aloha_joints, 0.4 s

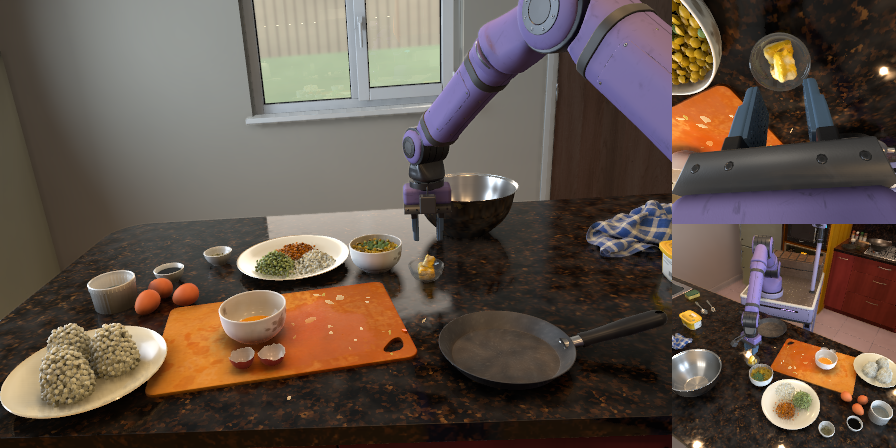R joints -9 49 1 80 -1 51 31, 949 43 107, 0 -1 -100, -36 -93 1, 37. Camera -23 462 510, 92 -21 -33, -25 -97 -7
[-0.152, 0.854, 0.010, 1.400, -0.017, 0.888, 0.543, 0.39]

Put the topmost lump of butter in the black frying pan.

[-0.158, 0.890, 0.001, 1.409, -0.007, 0.844, 0.573, 0.35]
